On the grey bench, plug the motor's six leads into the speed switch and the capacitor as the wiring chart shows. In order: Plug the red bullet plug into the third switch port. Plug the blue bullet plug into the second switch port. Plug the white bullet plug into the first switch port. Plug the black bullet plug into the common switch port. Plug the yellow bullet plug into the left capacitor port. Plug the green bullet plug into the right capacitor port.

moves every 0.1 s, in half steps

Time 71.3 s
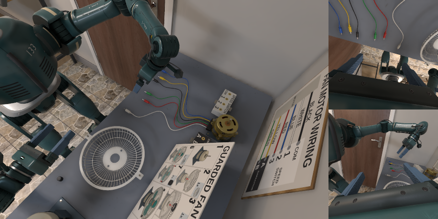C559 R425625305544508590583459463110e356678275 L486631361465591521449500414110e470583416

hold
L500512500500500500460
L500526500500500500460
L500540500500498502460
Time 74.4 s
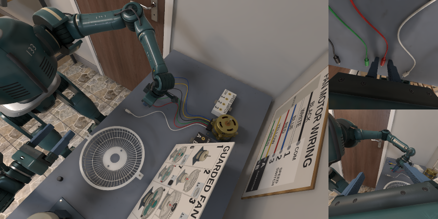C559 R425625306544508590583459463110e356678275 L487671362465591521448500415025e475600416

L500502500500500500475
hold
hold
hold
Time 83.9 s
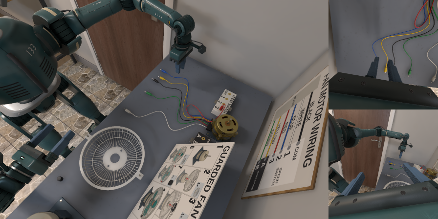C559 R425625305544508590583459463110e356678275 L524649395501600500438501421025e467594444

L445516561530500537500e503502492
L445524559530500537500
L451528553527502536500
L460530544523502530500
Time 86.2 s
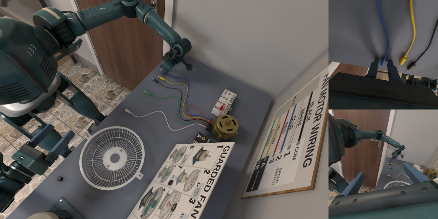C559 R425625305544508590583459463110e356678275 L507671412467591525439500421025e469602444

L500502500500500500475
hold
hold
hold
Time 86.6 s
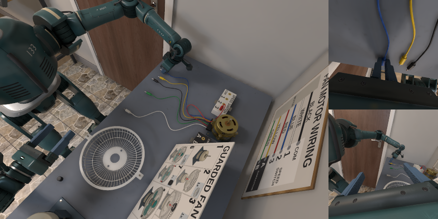C559 R425625305544508590583459463110e356678275 L507671412467591525439500421010e469602444

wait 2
L500492500
L500476498
L507458493497500494500e492476505
L515450489494502480500e488474517
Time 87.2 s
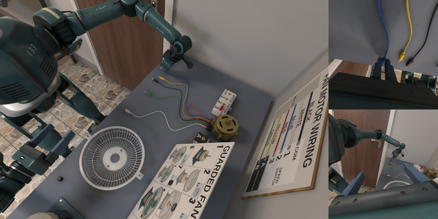C559 R425625306544508590583459463110e356678275 L507666411469592524439501421010e468600445

L528446479493504467500
L541444470490504457500
L553444459486506455500
L562452452484506455500
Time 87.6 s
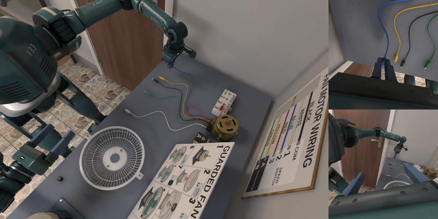C559 R425625305544508590583459463110e356678275 L516654405498598518438513422010e465596449

L567462446482506455500
L569472444480506458500
L571478441478506458500e501496494
L573486441476506460500e503498492
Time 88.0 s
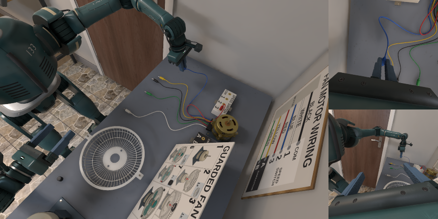C559 R425625306544508590583459463110e356678275 L531647393530595503440521423010e465594448

L573490441472504462500
L573496441469502463500
L573500441467498465500
L573502441467496467500
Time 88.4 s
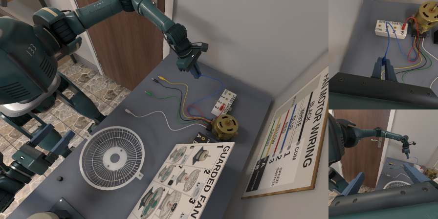C559 R425625306544508590583459463110e356678275 L547646380555582483445520419010e467597445

L573506443465494467500
L573510445463494467500
L570512449463492469500e515524468
L566514454463490471500
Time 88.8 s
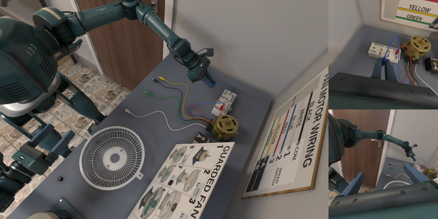C559 R425625306544508590583459463110e356678275 L563647368573560468453510412010e471602439

L558518459470490477500
L551520465476492482500
L541520470485494489500
L532520479
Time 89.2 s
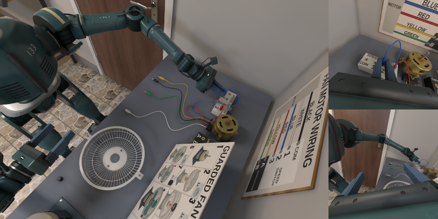C559 R425625306544508590583459463110e356678275 L574651360582543463459500409010e475610429

L523514486
L510506495500500498500
hold
L500502502
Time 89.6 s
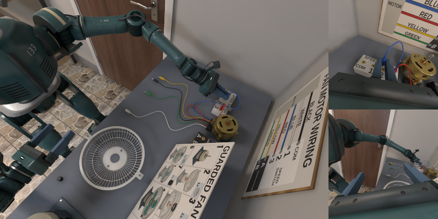C559 R425625306544508590583459463110e356678275 L577653358583542463459500409010e475612425

hold
hold
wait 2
L497504492
L495508486
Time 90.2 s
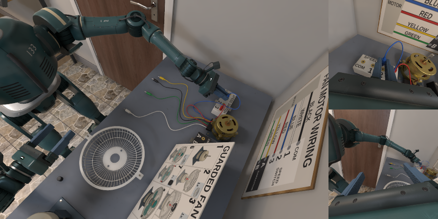C559 R425625306544508590583459463110e356678275 L577653357583542463459500409010e475612425

L495514488
L498516496
L498516498
L500514498
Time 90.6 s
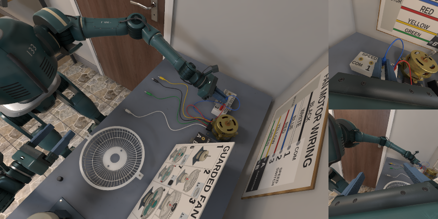C559 R425625306544508590583459463110e356678275 L576657356583542463459500409010e476615424

L500512500
L500510500
L500508500
L500508500500500500500
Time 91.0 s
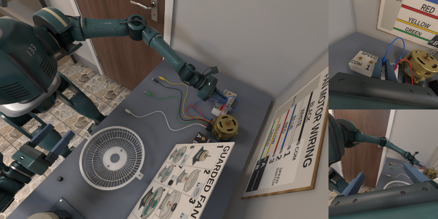C559 R425625305544508590583459463110e356678275 L576658355583541462459500409010e476616424

L498506502
hold
hold
L498512502
L498520502
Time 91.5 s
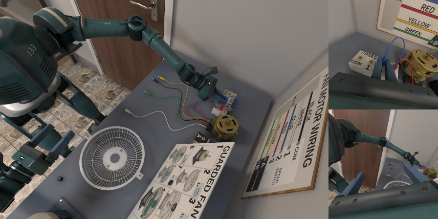C559 R424625305544508590583459463110e356678275 L576658356583541462459500409010e476617424

L498526502
L498526502e501502494
L498526502e501498494
Le500502498
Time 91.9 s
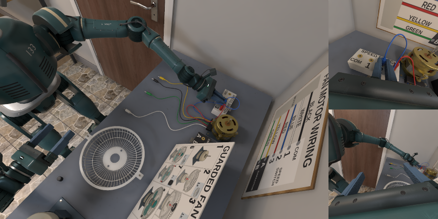C559 R424625305544508590583459463110e356678275 L576660355583540462459500409010e476618423

hold
hold
hold
L498510502
L498502502
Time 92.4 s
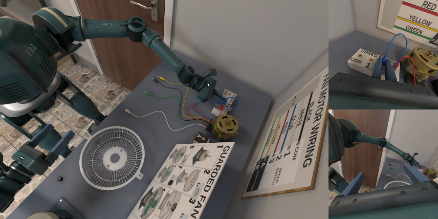C559 R424625305544508590583459463110e356678275 L576660355583540462459500409010e476618423

L498498502
L498496502
hold
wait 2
L500498500
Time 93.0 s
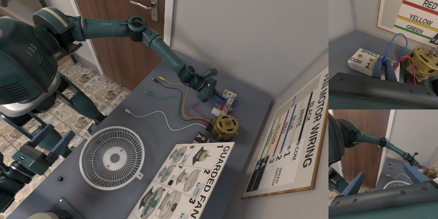C559 R425625305544508590583459463110e356678275 L576660355583541462459500409010e476617423

hold
hold
hold
L498498500500500500514
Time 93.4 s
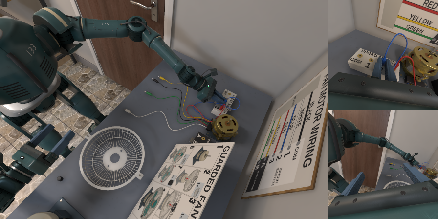C559 R425625305544508590583459463110e356678275 L576660355583542462459500409010e476617423

L498498500500500500509
hold
hold
L494498503
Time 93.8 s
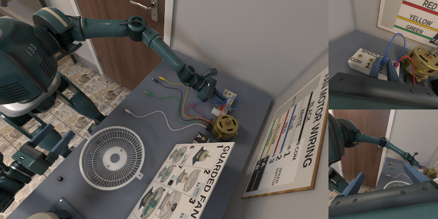C559 R425625305544508590583459463110e356678275 L576660356583542462459500409019e476617423

L481490510
L463480513500500502500
L445474515505500506500
L429474512509502515500
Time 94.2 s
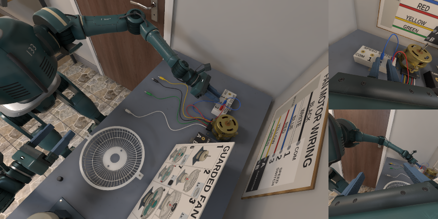C559 R425625305544508590583459463110e356678275 L566656358581545463459501409019e474614432

L414476508515504529500
L404480503522504538500e488438523
L397484495524506542500
L397486491526506542506
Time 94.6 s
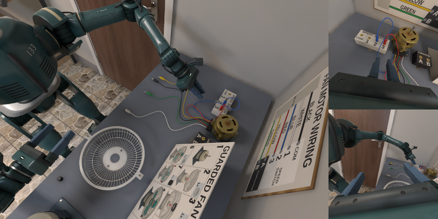C559 R425625305544508590583459463110e356678275 L546651359565570470456502410019e471603439

L397488489526506542500
L396488483524506544500
L396488481524504544500
L394490482524504542500
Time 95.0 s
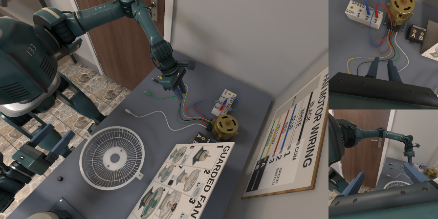C559 R425625306544508590583459463110e356678275 L523648356539590483452504412025e471597435

L394494480524506542500
L394496480524506544500e505476449
L394498480524504544500e505478445
L394502480524504542500
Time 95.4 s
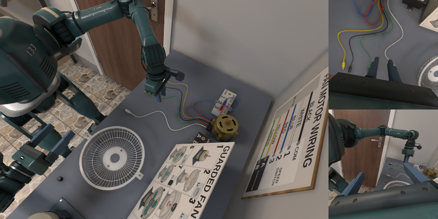C559 R425625305544508590583459463110e356678275 L501648351509600498448503415025e472592425

L394506480524504542500
L394512482524506544500
L396520485524506544500
L405528491524504540500
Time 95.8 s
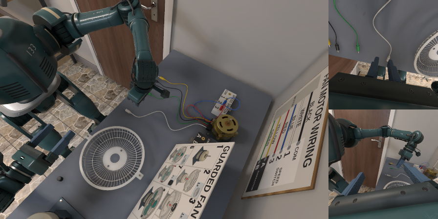C559 R425625305544508590583459463110e356678275 L478651348478596516444501417025e474593414

L422534499519504532500
L440536505512502523500
L459534508507500513500
L475528508
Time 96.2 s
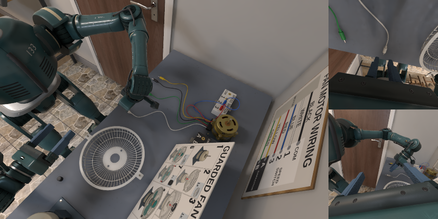C559 R425625306544508590583459463110e356678275 L466658349465590525443500418025e475598409

L490516505
hold
hold
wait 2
L500512498
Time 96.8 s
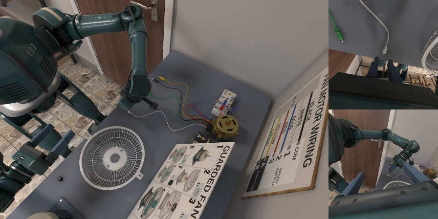C559 R425625305544508590583459463110e356678275 L466659349464590524443500418025e475599410

L502528496500500498500
L502538496e501510492
L502538498e501512494
L502532500e502512498
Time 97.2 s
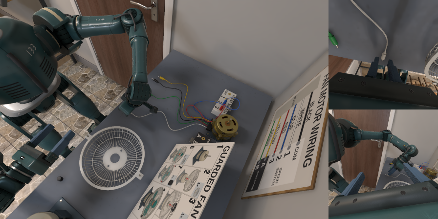C559 R425625305544508590583459463110e356678275 L466666349465591524443500418025e475601408

L500526500
L500518500
L500510500
L500504500
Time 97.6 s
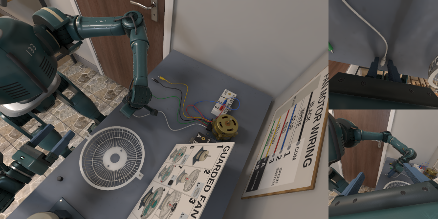C559 R425625305544508590583459463110e356678275 L466671349465591524443500418025e476603408

hold
hold
L500502500
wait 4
L500504500498500500475
hold
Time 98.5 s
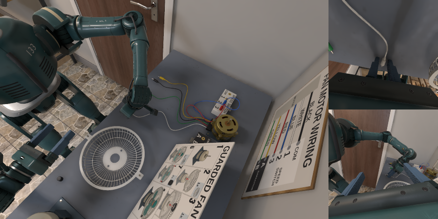C559 R425625306544508590583459463110e356678275 L466671349466591524443500418019e476603408

hold
hold
hold
hold
L500494500
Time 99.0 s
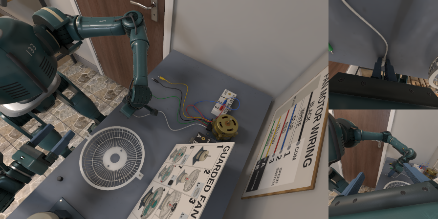C559 R425625306544508590583459463110e356678275 L466671349466591524443500418011e476603408

L504478504
L517458511499500492500
L536448519496500480500
L561446529493502468500
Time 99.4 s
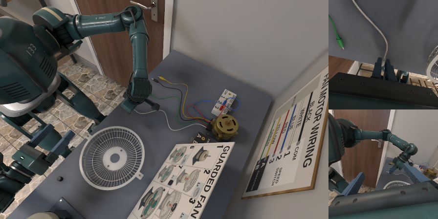C559 R425625305544508590583459463110e356678275 L470663351472593522443503418011e475599412

L584446539492502459500
L600452541490502453500
L608460540488504451500
L612466538486504451500e484482562
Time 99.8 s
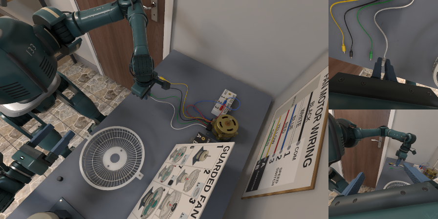C559 R425625305544508590583459463110e356678275 L491653360505599515445515418011e473592425

L614472536482502453500e484492562
L616476534480502456500e486506562
L617482530478500456500e489516555
L619486525476500456500e488518549
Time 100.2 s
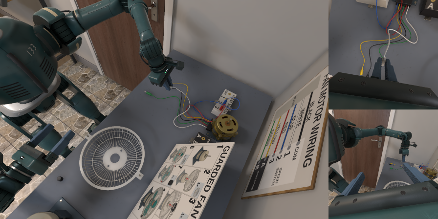C559 R425625306544508590583459463110e356678275 L516648367537593501450521416011e469593437

L620490521474498458500
L620492517470496461500
L620496513469496463500
L621500509469494463500
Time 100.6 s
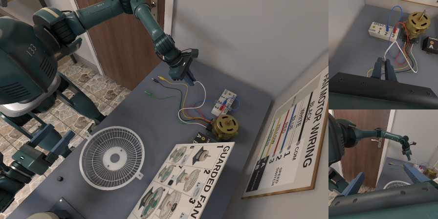C559 R425625306544508590583459463110e356678275 L542646371563576484457517411011e468598444

L621506503467490463500
L616510494467488463500
L609516486467488465500
L595522479473490472500e521536446
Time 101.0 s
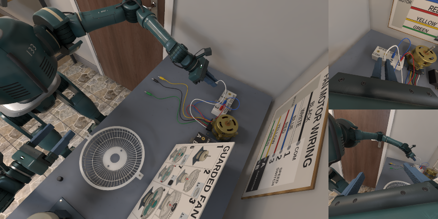C559 R425625306544508590583459463110e356678275 L567648371582551475467506406011e472607439

L574526475482494484500
L556522475491496491500
L540522478496498496500
L525514484
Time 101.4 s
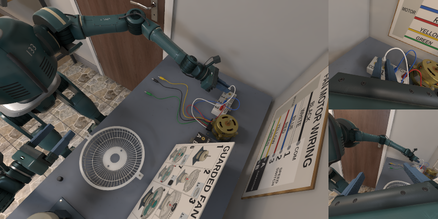C559 R425625305544508590583459463110e356678275 L580652366587542473470501405011e475612426

L509508491
hold
L500502500
hold
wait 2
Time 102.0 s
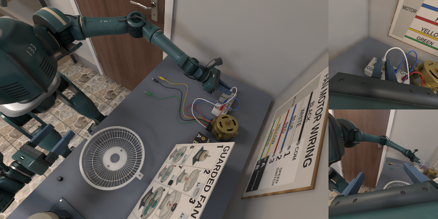C559 R425625305544508590583459463110e356678275 L582653365587542473470501404011e476613424

hold
L497504492
L497510484
L497514486
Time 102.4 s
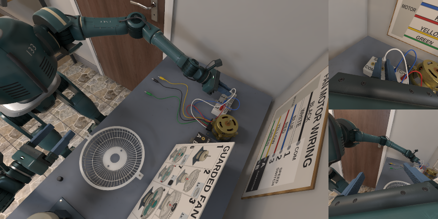C559 R425625306544508590583459463110e356678275 L581654364587542473470500404011e476614423

L499514494498500500500
L500512500
L500512500
L500512500
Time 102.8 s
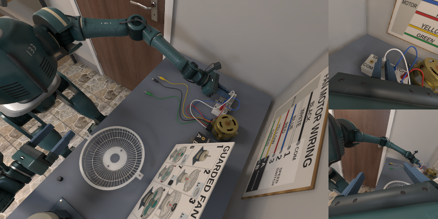C559 R425625306544508590583459463110e356678275 L581657363587542473470500405011e476615422

L500512500
hold
hold
hold
L500514500
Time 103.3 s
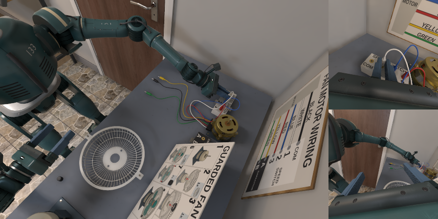C559 R424625306544508590583459463110e356678275 L581658363587541473470500404011e476616422

L500522500
L500526500
L500530500
hold
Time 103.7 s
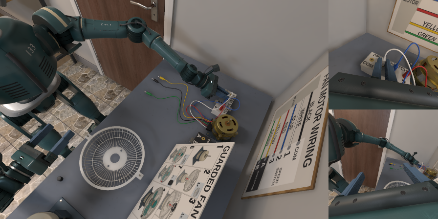C559 R424625306544508590583459463110e356678275 L581660363587540473470500405011e476618422

L500522500
hold
hold
L500512500
L500504500
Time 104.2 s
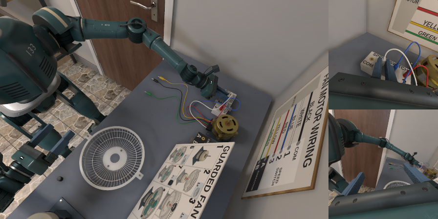C559 R424625305544508590583459463110e356678275 L581660363587541473470500404011e476618422

L500500500
L500496500
hold
hold
hold
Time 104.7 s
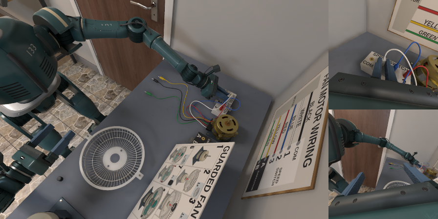C559 R425625305544508590583459463110e356678275 L581660363587542473470500405011e476618422

L498496500500500500515
L498496500500500500509
hold
hold
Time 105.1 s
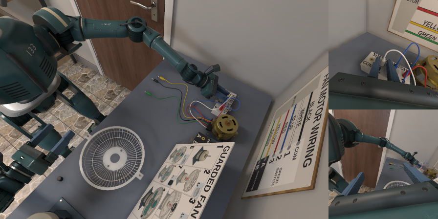C559 R425625306544508590583459463110e356678275 L581659363587542473470500405020e476617422

L492498503
L479490508e498486526
L463482513502500504500
L451480514507502511500
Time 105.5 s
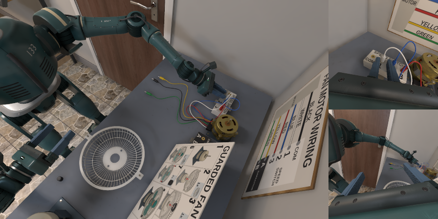C559 R425625305544508590583459463110e356678275 L575657365586544474470500405020e475614428

L441480517512504521500
L434482520517506533500
L428484523520508540500
L424486523522510542500
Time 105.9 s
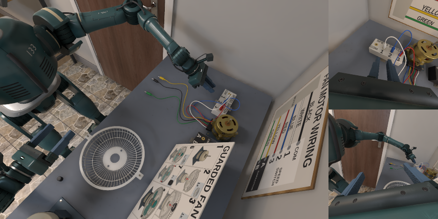C559 R425625305544508590583459463110e356678275 L561653369571566477466504406020e472605436

L422488523522510542505e489462517
L422488523522510542500
L420488523522510544500
L420490525522510544500
